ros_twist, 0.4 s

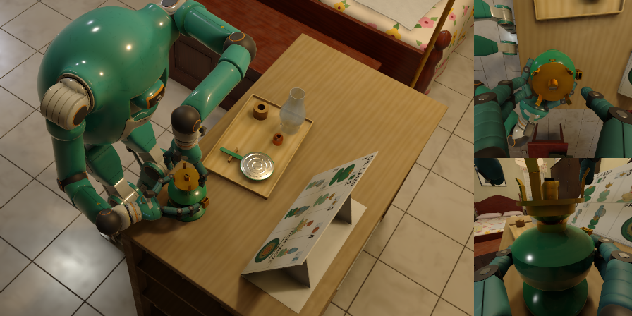R 413 -166 877, 44 89 -6, 90 -45 0, 108, tips 0 -63 146, 12 62 147, -12 61 147. L 416 -160 977, 0 1 -100, 100 -2 0, 88, tips 0 53 145, 12 -52 147, -12 -52 147. Base. Camera 951 -858 2282, -28 51 -81, 82 56 7

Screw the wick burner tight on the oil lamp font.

right_twist: {linear: {x: 0.000, y: 0.000, z: 0.000}, angular: {x: 0.00, y: 0.00, z: 0.00}}
right_gripper: {position: 0.093}
right_thumb: {thumb_x: 0.000, thumb_y: 0.000, thumb_z: 0.000}
right_index: {index_x: 0.000, index_y: 0.000, index_z: 0.000}
right_middle: {middle_x: 0.000, middle_y: 0.000, middle_z: 0.000}
left_twist: {linear: {x: -0.001, y: 0.001, z: -0.028}, angular: {x: 0.00, y: 0.00, z: 0.00}}
left_gripper: {position: 0.088}
left_thumb: {thumb_x: 0.000, thumb_y: 0.000, thumb_z: 0.000}
left_index: {index_x: 0.000, index_y: 0.000, index_z: 0.000}
left_middle: {middle_x: 0.000, middle_y: 0.000, middle_z: 0.000}
cmd_vel: {linear: {x: 0.000, y: 0.000}, angular: {z: 0.000}}
